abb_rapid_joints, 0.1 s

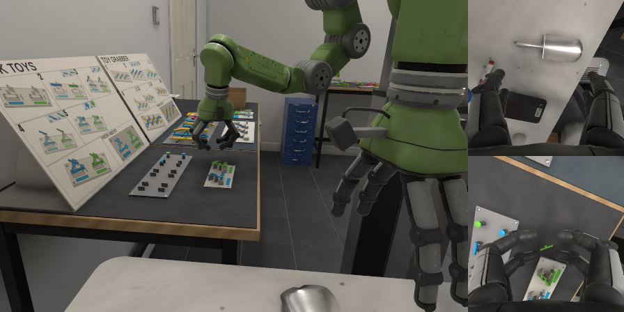R joints -20 -36 76 67 114 140 -44, 408 -127 840, 3 -19 -98, -99 -12 0, 23, tips 18 -19 130, 18 20 130, -18 20 131, -18 -20 131. L joints 49 -43 91 69 110 159 151, 290 443 917, 0 0 -100, 0 -100 0, 126, tips 18 74 147, 18 -74 147, -18 -74 147, -18 74 147. Torso joints 686. Base. Camera 514 687 1108, -19 -92 -34, -98 19 4
T_ROB_R: MoveAbsJ [-20.2,-35.8,76.3,66.6,114.4,140.2,-44.5], vmax, fine, tool0;
T_ROB_R: g_MoveTo 22.8;
T_ROB_R: Set_thumb [18.4,-18.8,130.5];
T_ROB_R: Set_index [18.4,20.0,130.3];
T_ROB_R: Set_middle [-18.4,20.3,130.6];
T_ROB_R: Set_ring [-18.4,-19.8,130.5];
T_ROB_L: MoveAbsJ [49.5,-43.3,91.3,68.7,110.4,159.0,150.9], vmax, fine, tool0;
T_ROB_L: g_MoveTo 126.1;
T_ROB_L: Set_thumb [18.4,74.0,146.6];
T_ROB_L: Set_index [18.4,-74.1,146.5];
T_ROB_L: Set_middle [-18.4,-74.1,146.5];
T_ROB_L: Set_ring [-18.4,74.1,146.5];
Set_torso [686.4];
Set_base [0.0,0.0,0.0];

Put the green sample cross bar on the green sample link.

T_ROB_R: MoveAbsJ [-18.9,-34.8,74.6,68.6,112.4,146.2,-30.8], vmax, fine, tool0;
T_ROB_R: g_MoveTo 20.0;
T_ROB_R: Set_thumb [18.4,-16.8,129.5];
T_ROB_R: Set_index [18.4,16.0,128.4];
T_ROB_R: Set_middle [-18.4,15.3,128.6];
T_ROB_R: Set_ring [-18.4,-14.8,128.5];
